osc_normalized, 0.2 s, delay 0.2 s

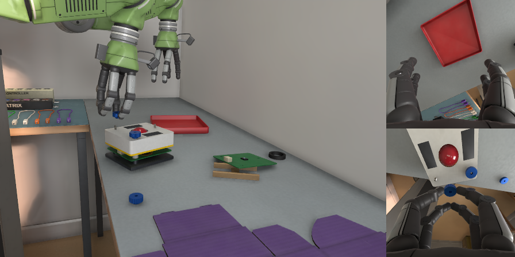R 302 52 128, -14 -15 -98, 73 -68 0, 20, tips 19 -18 146, 18 18 146, -18 6 146, -18 -6 146. L 298 445 170, 0 0 -100, 0 -100 0, 126, tips 18 74 147, 18 -74 147, -18 -74 147, -18 74 147. Base. Camera 632 -545 270, -22 94 -26, 97 24 4

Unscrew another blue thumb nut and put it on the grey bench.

[0.117, -0.101, 0.005, -0.009, 0.001, -0.639, 0.92, 0.000, 0.019, -0.007, 0.000, -0.014, -0.007, 0.000, -0.020, -0.006, 0.000, 0.019, -0.006, 0.000, 0.000, 0.000, 0.000, 0.000, 0.000, -1.00, 0.000, 0.000, 0.000, 0.000, 0.000, 0.000, 0.000, 0.000, 0.000, 0.000, 0.000, 0.000, 0.000, 0.000, 0.000]
